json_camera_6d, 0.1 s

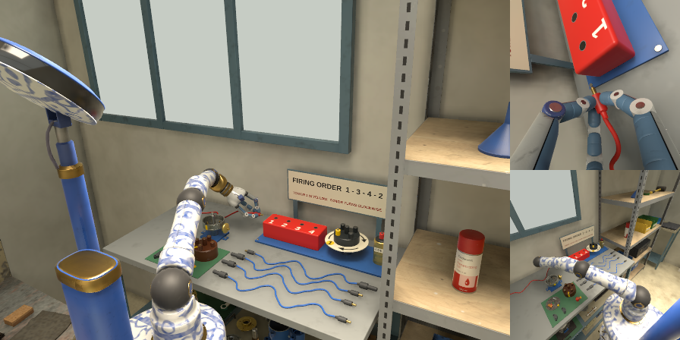R 7 178 1759, 77 59 25, -64 69 33, 9, tips 0 -7 145, 15 7 146, -13 6 145. Base. Camera 879, -5 -93 -36
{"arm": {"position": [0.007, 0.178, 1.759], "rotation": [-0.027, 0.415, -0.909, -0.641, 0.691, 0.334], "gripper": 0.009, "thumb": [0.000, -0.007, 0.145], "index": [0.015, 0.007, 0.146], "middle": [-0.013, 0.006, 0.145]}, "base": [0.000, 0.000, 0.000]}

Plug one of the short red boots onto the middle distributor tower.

{"arm": {"position": [0.007, 0.124, 1.735], "rotation": [-0.025, 0.470, -0.882, -0.658, 0.657, 0.369], "gripper": 0.000, "thumb": [0.000, -0.001, 0.142], "index": [0.001, 0.001, 0.139], "middle": [-0.002, 0.002, 0.140]}, "base": [0.000, 0.000, 0.000]}
